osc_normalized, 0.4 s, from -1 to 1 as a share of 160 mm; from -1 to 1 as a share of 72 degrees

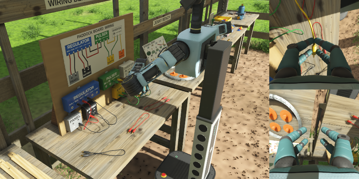R 298 -403 237, 6 2 -100, -18 98 1, 36, tips 19 -26 131, 19 26 131, -19 26 131, -19 -26 131. L 321 162 193, 0 -2 -100, -98 22 0, 0, tips 19 7 130, 19 -6 129, -19 -12 130, -19 11 130. Base. Camera -414 1303 992, 50 -71 -49, -83 -56 -2

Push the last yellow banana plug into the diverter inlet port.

[0.000, -0.002, -0.001, 0.000, 0.000, 0.000, 0.36, 0.000, 0.000, 0.000, 0.000, 0.000, 0.000, 0.000, 0.000, 0.000, 0.000, 0.000, 0.000, 0.228, -0.442, 0.180, 0.014, -0.012, -0.454, 1.00, 0.000, 0.000, 0.000, 0.000, 0.000, 0.000, 0.000, 0.000, 0.000, 0.000, 0.000, 0.000, 0.000, 0.000, 0.000]
